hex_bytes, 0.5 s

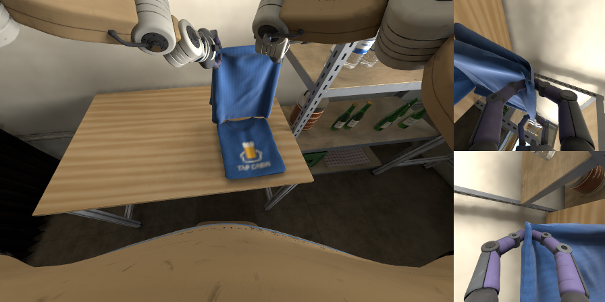R 186 252 588, 35 43 83, 6 88 -48, 2, tips 0 -11 144, 0 7 144. L -25 252 555, 30 44 85, -6 -88 48, 2, tips 0 11 144, 0 -8 143. Base. Head 0 57. Camera 646, 0 84 54, 100 0 0

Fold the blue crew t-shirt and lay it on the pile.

73678294A89B7FE85FFFF8008008008008008008BA88C94B75F80884CFFF800800800800800800800800800800800
